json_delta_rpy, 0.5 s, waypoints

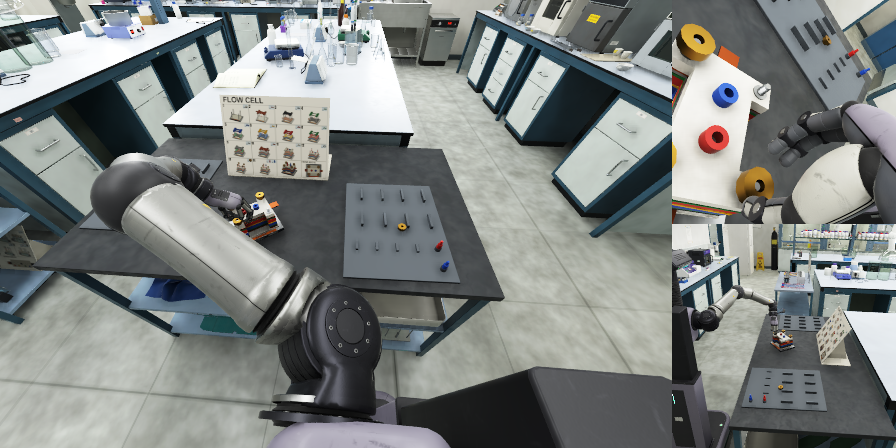R 371 -516 108, 1 0 -100, -99 -15 0, 35, tips 12 15 105, 20 63 105, 5 63 105, -9 34 56. Base. Head -86 49. Camera 58 -81 604, 5 -66 -75, -100 -7 0

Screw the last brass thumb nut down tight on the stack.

{"arm": {"position": {"x": -196.3, "y": -39.7, "z": 12.8}, "rotation": {"roll": -0.4, "pitch": 0.2, "yaw": 31.1}, "grip": 0.43, "thumb": {"thumb_x": 0.3, "thumb_y": 1.0, "thumb_z": -0.1}, "index": {"index_x": 0.0, "index_y": 0.4, "index_z": 0.0}, "middle": {"middle_x": 0.0, "middle_y": 0.5, "middle_z": 0.0}, "ring": {"ring_x": 0.0, "ring_y": 0.0, "ring_z": 0.1}}, "base": {"forward": -0.1, "left": -0.1, "turn_left": 0.0}, "head": {"pan": 0.1, "tilt": 0.0}}
